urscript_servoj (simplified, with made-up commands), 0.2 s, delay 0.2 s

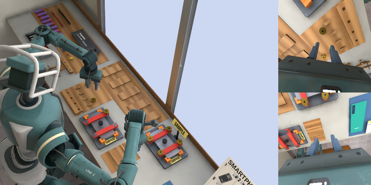R joints 122 73 -103 122 -73 100 -130, 353 -311 173, 0 0 -100, -1 -100 0, 40. L joints 90 47 -90 117 90 -90 -69, 396 165 66, 0 -1 -100, -66 75 -1, 36. Torso joints 368. Base. Camera -154 -991 1545, 39 51 -77, 84 -55 5
right: servoj([2.1237, 1.2760, -1.7977, 2.1232, -1.2805, 1.7469, -2.2749])
right: rq_move(161)
left: servoj([1.5784, 0.8237, -1.5657, 2.0501, 1.5791, -1.5682, -1.1956])
left: rq_move(172)
set_torso([0.368])
set_base([0.000, 0.000, 0.0000])

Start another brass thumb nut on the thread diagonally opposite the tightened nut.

right: servoj([2.1219, 1.2762, -1.7991, 2.1237, -1.2830, 1.7452, -2.2752])
left: servoj([1.5368, 1.0449, -1.5787, 2.0493, 1.5346, -1.5419, -0.7849])
left: rq_move(169)
set_torso([0.369])
set_base([0.000, 0.000, 0.0001])
